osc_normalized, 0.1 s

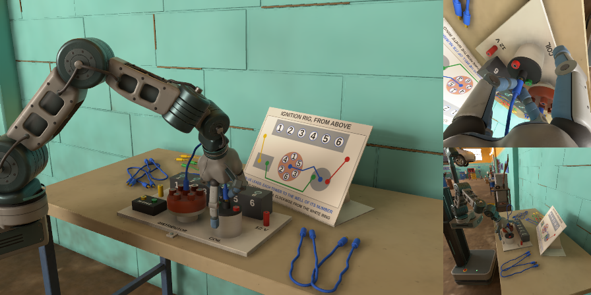R 547 -309 115, 43 31 -85, -51 86 5, 9, tips 0 -13 156, 98 0 156, 0 15 157, -98 0 156. Base. Camera -135 -1112 529, 62 74 -27, 76 -65 -2

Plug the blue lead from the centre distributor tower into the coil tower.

[0.002, -0.002, -0.008, 0.000, 0.000, 0.000, 1.00, 0.000, 0.007, -0.007, 0.000, 0.000, 0.000, 0.000, -0.012, -0.016, 0.000, 0.000, 0.000, 0.000, 0.000, 0.000]
